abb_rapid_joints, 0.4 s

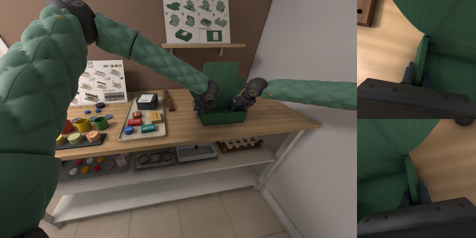R joints 107 49 -107 108 -101 60 -136, 843 -197 863, 46 16 -87, 34 -94 0, 17. L joints 124 20 -125 111 83 -66 109, 768 14 862, 46 16 -88, 33 -94 0, 17. Torso joints 460. Base. Camera 146 16 1238, 81 17 -57, 20 -98 0
T_ROB_R: MoveAbsJ [106.8,48.7,-107.2,108.2,-101.4,60.3,-135.8], vmax, fine, tool0;
T_ROB_R: g_MoveTo 16.7;
T_ROB_L: MoveAbsJ [123.7,20.2,-125.1,111.1,82.8,-66.3,108.7], vmax, fine, tool0;
T_ROB_L: g_MoveTo 16.5;
Set_torso [460.3];
Set_base [0.0,0.0,0.0];

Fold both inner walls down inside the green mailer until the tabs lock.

T_ROB_R: MoveAbsJ [108.1,49.3,-107.9,109.3,-101.7,59.7,-135.0], vmax, fine, tool0;
T_ROB_R: g_MoveTo 35.9;
T_ROB_L: MoveAbsJ [124.7,20.0,-124.9,111.9,82.6,-67.2,109.3], vmax, fine, tool0;
T_ROB_L: g_MoveTo 37.5;
Set_base [-0.3,0.0,0.0];
